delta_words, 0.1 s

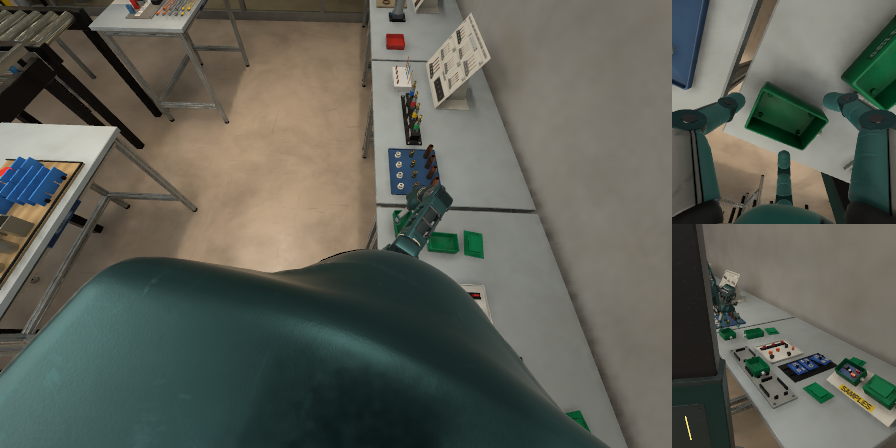R 298 790 416, 0 100 0, -3 0 -100, 101, tips 0 -59 153, 51 30 152, -51 29 152. Base. Camera 859, 0 90 43, 100 0 0

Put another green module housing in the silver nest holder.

R left 2 down 2 near 1 tipaway 0 open 1t500500500i500500500m500500500 B500500500
